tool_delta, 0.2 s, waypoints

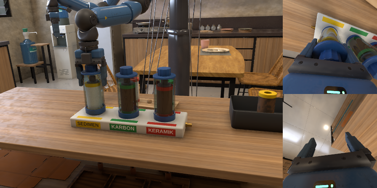R -502 116 1490, 0 100 0, 39 0 -92, 94. L -190 248 888, 0 100 0, 99 0 -14, 78. Base. Camera 409, -1 32 95, 100 4 0

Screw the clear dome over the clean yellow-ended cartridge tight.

R500500500 L501500500501500553490 B500500500
